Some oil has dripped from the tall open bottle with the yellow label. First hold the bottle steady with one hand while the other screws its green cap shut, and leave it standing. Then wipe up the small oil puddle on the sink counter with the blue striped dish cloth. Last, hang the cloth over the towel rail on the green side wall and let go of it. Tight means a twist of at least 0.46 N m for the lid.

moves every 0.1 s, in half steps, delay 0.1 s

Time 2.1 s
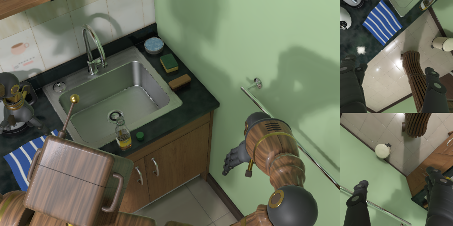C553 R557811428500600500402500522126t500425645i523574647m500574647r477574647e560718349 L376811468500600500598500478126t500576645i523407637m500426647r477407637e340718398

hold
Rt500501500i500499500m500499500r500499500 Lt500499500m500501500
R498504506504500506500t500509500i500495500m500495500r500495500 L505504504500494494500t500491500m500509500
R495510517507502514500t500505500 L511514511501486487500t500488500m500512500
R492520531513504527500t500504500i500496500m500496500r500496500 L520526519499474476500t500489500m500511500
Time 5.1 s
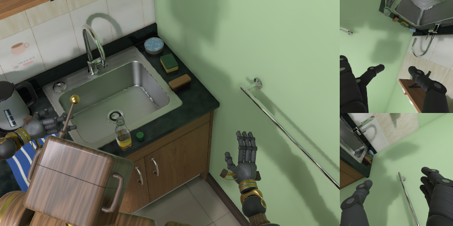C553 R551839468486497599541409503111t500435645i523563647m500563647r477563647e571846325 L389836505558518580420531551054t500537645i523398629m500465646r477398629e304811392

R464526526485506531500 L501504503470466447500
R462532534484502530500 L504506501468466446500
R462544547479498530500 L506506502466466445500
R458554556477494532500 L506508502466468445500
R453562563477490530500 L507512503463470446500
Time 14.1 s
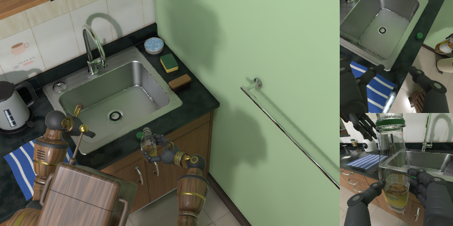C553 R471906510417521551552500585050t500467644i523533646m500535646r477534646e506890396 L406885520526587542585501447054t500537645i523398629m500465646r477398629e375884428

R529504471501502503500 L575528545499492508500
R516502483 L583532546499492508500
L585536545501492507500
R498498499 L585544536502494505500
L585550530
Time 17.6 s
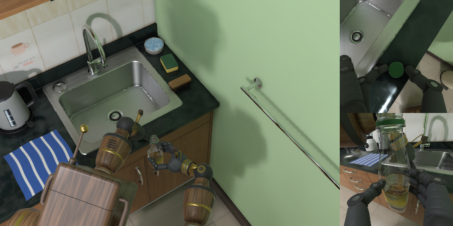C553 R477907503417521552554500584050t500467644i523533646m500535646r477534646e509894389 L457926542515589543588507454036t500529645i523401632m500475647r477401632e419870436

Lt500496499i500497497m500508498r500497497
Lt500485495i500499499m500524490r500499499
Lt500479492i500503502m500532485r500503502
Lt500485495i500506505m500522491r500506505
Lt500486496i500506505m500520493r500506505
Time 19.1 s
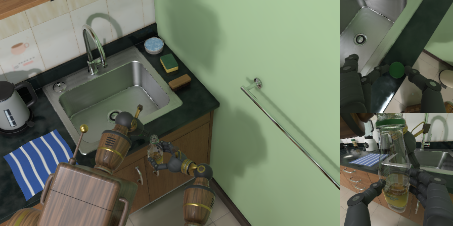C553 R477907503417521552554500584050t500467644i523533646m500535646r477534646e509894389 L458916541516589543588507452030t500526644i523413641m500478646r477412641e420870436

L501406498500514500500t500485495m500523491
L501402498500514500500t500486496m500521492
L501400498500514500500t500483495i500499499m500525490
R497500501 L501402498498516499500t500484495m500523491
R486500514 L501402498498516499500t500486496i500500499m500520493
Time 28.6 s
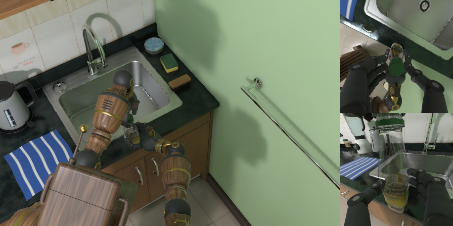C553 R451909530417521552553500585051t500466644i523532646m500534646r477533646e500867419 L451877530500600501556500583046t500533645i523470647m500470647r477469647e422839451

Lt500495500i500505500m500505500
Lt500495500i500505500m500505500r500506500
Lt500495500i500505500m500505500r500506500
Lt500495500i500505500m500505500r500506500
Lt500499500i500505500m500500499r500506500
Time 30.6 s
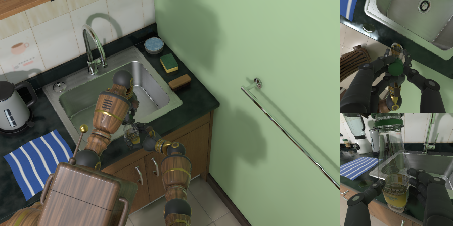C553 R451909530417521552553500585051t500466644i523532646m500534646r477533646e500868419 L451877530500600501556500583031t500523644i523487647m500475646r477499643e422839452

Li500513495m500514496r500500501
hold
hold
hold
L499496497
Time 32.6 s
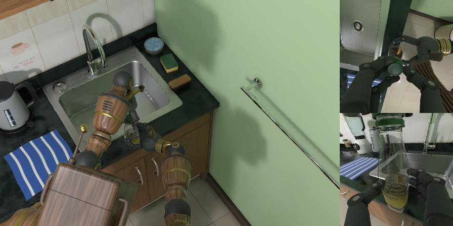C553 R451909530417521552554500584051t500466644i523532646m500534646r477533646e500868419 L451878529500600501561501421030t500522644i523487647m500474646r477502642e422841451

L498498499500600500500
L498500499500600500500m500521493r500499501
L498500499500600500500
L500500500500598500500
L501500498499598502500
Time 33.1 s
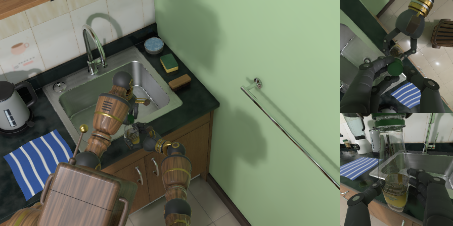C553 R451909530417521552554500584051t500466644i523532646m500534646r477533646e500868419 L450878529500600501470501405030t500522644i523487647m500474646r477502642e422841451

L501498498499600502500
L500498500500600500500
L498500499500600500500
L498500499500592500500
L500500500500582500500
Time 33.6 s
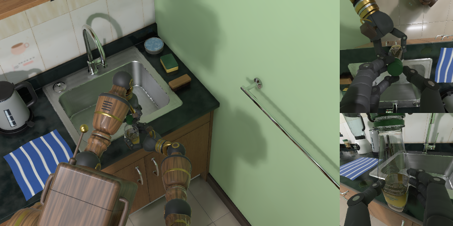C553 R451909530417521552553500584051t500466644i523532646m500534646r477533646e500868419 L450878530500600501405500469030t500521644i523487647m500474646r477502643e422841451

L501498498500570500500t500478491i500517493m500520494r500498502
L501498498499558502500t500483494i500514494m500517495r500495503
L501500498499546502500
Rt500528492i500487497m500485497 L499500497500538500500t500481492i500516493m500519494r500498501
L499500497500534500500t500478490i500517492m500520493r500503498
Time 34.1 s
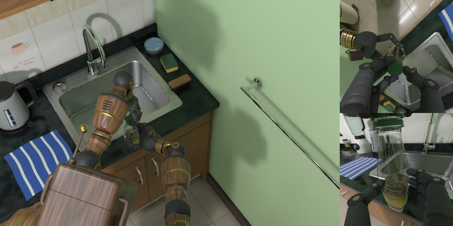C553 R451909530418521553554500584051t500465645i523531646m500533646r477533646e499868418 L451878530500600501405500530030t500522644i523487647m500474647r477499645e422840451

L498498499500532500500t500475489i500518492m500521493r500505498
L500498500500532500500r500504498
L500498500500532500500t500475489m500523492
L501498498500534500500i500512495m500524492r500502499
L499498497500534500500
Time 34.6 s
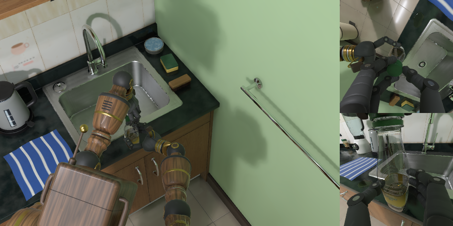C553 R451909530418521553554500584051t500465645i523531646m500533646r477533646e499868418 L451878530500600501418500557029t500520644i523492645m500473647r477502643e422840451

R500498496 L499498497500534500500
L500498500500534500500i500513494r500499501
L500498500500530500500
L501498498500522500500
L499498497500516500500
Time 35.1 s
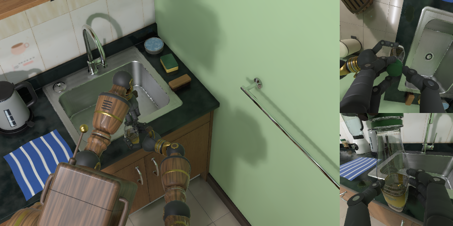C553 R451909530418521554555499583051t500465645i523531646m500533646r477533645e499869418 L451878530500600500437500578029t500520644i523490646m500473647r477503643e421840451

L498498499500514500500i500514493m500526490r500497501
L498498499500514500500
L501498498500516500500
L501498498500516500500r500496502
L500498500502516501500
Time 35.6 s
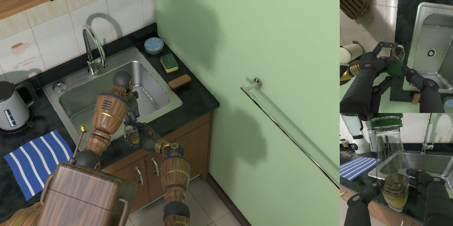C553 R451909530419521554555499583051t500464645i523530646m500532646r477532645e499869417 L450878530500600500446500584030t500520644i523490646m500473647r477504642e421840451

L500498500502516501500
L499498497500516500500
Rt500530491i500489498m500487498r500484497 L499498497500516500500t500477490i500515493r500495503
L498498499500516500500
L500498500500514500500t500477490i500510496m500530489
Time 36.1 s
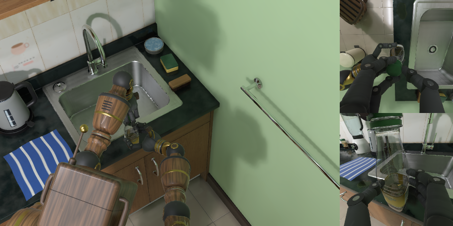C553 R451909530419521554555499583050t500464645i523530646m500532646r477532645e499869417 L451878530500600501455500589030t500519643i523493644m500471647r477504642e421841451

L500498500500514500500i500505499m500531489r500496503
L499498497500514500500t500478490i500496504m500533488r500498502
L499498497500514500500m500534487r500499501
L499498497499512502500
L499498497499512502500m500535486
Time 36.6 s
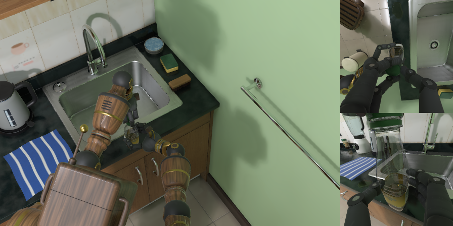C553 R451909530418521553554499584050t500465645i523530646m500533646r477533645e499869418 L451878530501600501465500594029t500517643i523502642m500470647r477505643e421840451

L501500498500510500500
hold
hold
L498498499500504500500
L498498499500514500500
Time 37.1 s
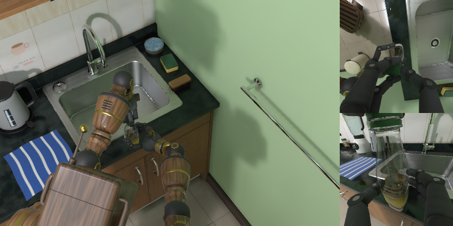C553 R451909530418521553554499584050t500465645i523530646m500533646r477533645e499869418 L451878530500600500470500595029t500516643i523501642m500470647r477506642e422840451

L501500498502524501500
L501500498502530501500t500478490m500536486r500496503
L501498498500532500500
L501498498500530500500i500499501m500535486r500493504
L501500498500530500500t500478489m500533487
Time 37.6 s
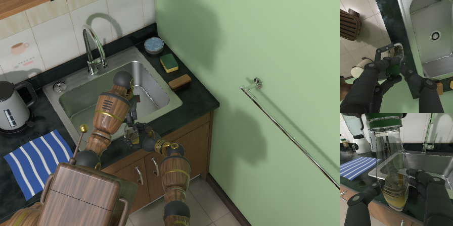C553 R451909530418521554555499584051t500464645i523530646m500533646r477533645e499869418 L451878530500600501488499599029t500516643i523499644m500470647r477508642e422840451

L501500498500524500500t500479490i500508496m500536486r500490505
L500498500500516500500
L498498499500514500500m500537485
L499500497500512500500
L499500497500512500500i500500499r500488506
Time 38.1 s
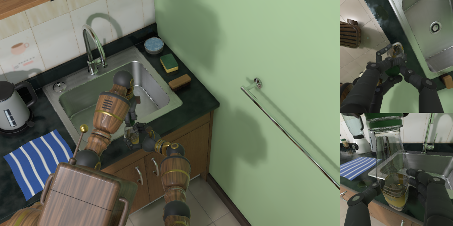C553 R451909530418521554555499584050t500465645i523530646m500533646r477533645e499869418 L451878530501600500505500600029t500516643i523505641m500469647r477509641e422839452

L501500498499512502500
Li500499500r500486506
L499498497502506501500
hold
hold
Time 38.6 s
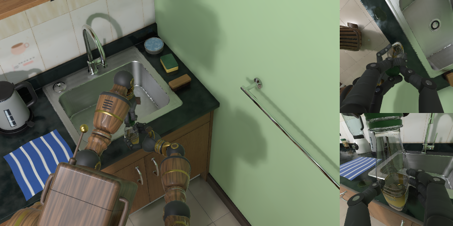C553 R451909530418521554555499584050t500465645i523530646m500533646r477533645e499869418 L451878530500600501511499599029t500516643i523505640m500469647r477509641e422840451

L498500499i500487507r500492505
Li500489504r500484508
Li500490502
Li500493499
Li500493499
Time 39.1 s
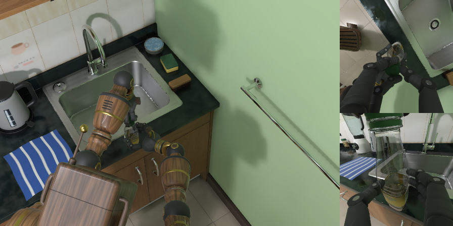C553 R451909530418521553554499584050t500465645i523530646m500533646r477533645e499869418 L452878530501600501512499599029t500516643i523496644m500469647r477508641e422840451

Li500492499
Li500490501
Li500486504
hold
Li500484504
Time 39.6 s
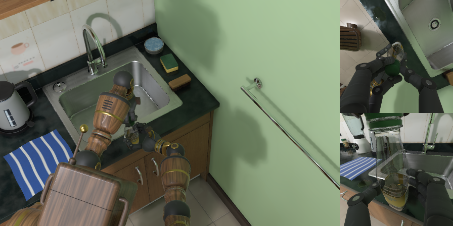C553 R451909530418521553554499584050t500465645i523530646m500533646r477533645e499869418 L451878530501600501512499599029t500516643i523485643m500469647r477508642e422840451

Li500486501
Rt500530490r500484498 Lr500484507
Lt500485493i500496500m500522494r500488506
Lt500495498i500504500m500510498r500496502
Lt500501500i500506500m500499500r500499500
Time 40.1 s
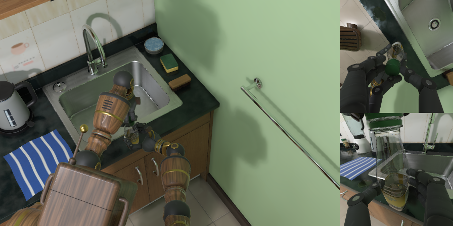C553 R451909530418521553554499584050t500465645i523530646m500533646r477533645e499869418 L451878530501600501512499599029t500516643i523468646m500469647r477508642e422840451

Lt500502500i500503500m500499500r500497500
Lt500503500i500499500m500497500r500495501
Lt500504500i500496500m500496500r500493502
Lt500515501i500489500m500489499r500476504
Lt500516501i500491500m500491499r500456505
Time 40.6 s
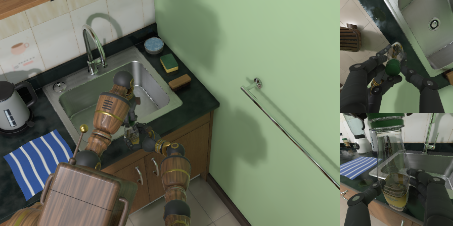C553 R451909530418521553554499584050t500466644i523531646m500534647r477534646e499868418 L451878530500600501513499599036t500519644i523471647m500465647r477507640e422840451

Lt500513501i500495500m500496499r500454504
Ri500487498m500484497r500482497 Li500502500m500502500r500459503
Li500504500m500506500r500472498
Lm500507500r500497501
Lm500507500r500508502
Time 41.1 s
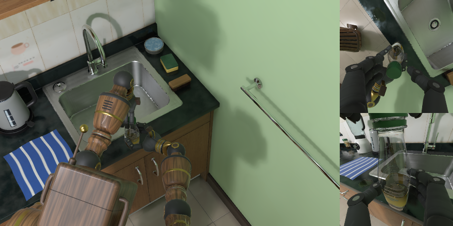C553 R451909530417521552554500584049t500467644i523532647m500534647r477534646e500868418 L451878530500600501513499599056t500534645i523465647m500460647r477458645e422840451

Lr500513502
hold
L501498498500496500500
L503500497500478500500
L504500495500456500500
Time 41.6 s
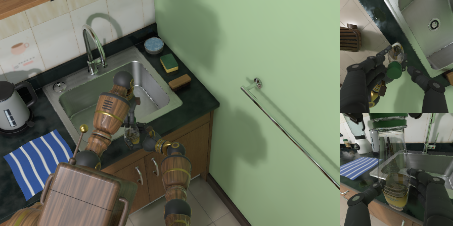C553 R451909530417521552553500585049t500467644i523532647m500534647r477534646e500868419 L451878530500600501511499599050t500534645i523467647m500467647r477466646e422840451

L504500495500430500500
L506500496500412500500
L506500496500406500500
L505498498501404498500
L503498499501404498500
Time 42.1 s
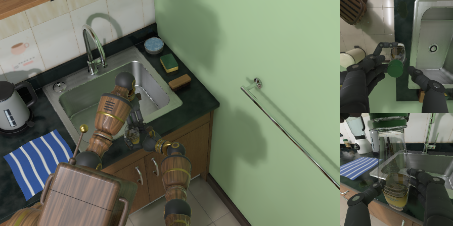C553 R451909530417521552553500585049t500467644i523532647m500534647r477534646e500868419 L453878529500600501446499584050t500534645i523467647m500467647r477467646e423840451

L501500498498404499500
L501500498498404499500
L500498500500404500500
L500498500500402500500
L500498500500402500500
